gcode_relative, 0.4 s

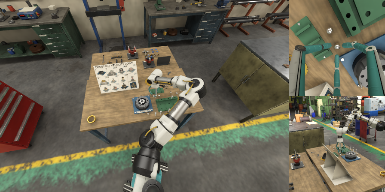R 105 -735 42, 0 0 -100, 59 81 0, 37, tips 0 -25 199, 21 12 199, -21 13 199. Base. Head -76 56. Camera 45 -81 986, 14 -54 -83, -97 -24 0

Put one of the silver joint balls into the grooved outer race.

G91 G1 X0.4 Y0.6 Z-16.6 A0.0 B0.0 C0.0 S39.9
M100 (thumb) 0.0 -5.2 1.8
M100 (index) 4.8 3.3 1.7
M100 (middle) -6.0 3.3 1.7
